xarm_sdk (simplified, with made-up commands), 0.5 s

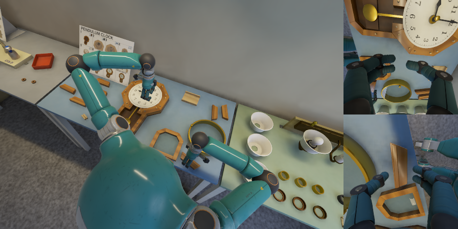R 312 -32 55, -1 0 -100, -99 -14 1, 52, tips 0 -35 146, 12 34 147, -12 34 146. L 353 355 204, 1 0 -100, 91 41 1, 20, tips 0 19 129, 12 -18 131, -12 -18 131. Base. Camera -12 -136 907, 43 37 -82, 72 -69 7
right.set_servo_cartesian([311.8, -31.9, 54.6, 179.7, 0.3, -82.2])
right.set_gripper_position(350)
right.move_thumb(0.0, -35.3, 145.9)
right.move_index(11.5, 33.7, 146.8)
right.move_middle(-11.5, 33.8, 146.4)
left.set_servo_cartesian([353.0, 354.5, 203.6, 179.5, 0.2, 114.2])
left.set_gripper_position(135)
left.move_thumb(0.0, 19.0, 129.2)
left.move_index(11.5, -18.1, 130.7)
left.move_middle(-11.5, -18.4, 130.6)
base.move(0.0, 0.0, 0.0)

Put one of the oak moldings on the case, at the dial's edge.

right.set_servo_cartesian([312.9, -33.0, 22.8, 179.7, 0.2, -82.3])
right.set_gripper_position(290)
right.move_thumb(0.0, -29.8, 145.9)
right.move_index(11.5, 28.7, 146.9)
right.move_middle(-11.5, 29.3, 147.4)
left.set_servo_cartesian([353.2, 354.6, 203.5, 179.5, 0.2, 114.2])
left.set_gripper_position(137)
left.move_thumb(0.0, 19.0, 130.0)
left.move_index(11.5, -17.9, 130.7)
left.move_middle(-11.5, -19.1, 130.9)
base.move(0.0, 0.1, 0.0)
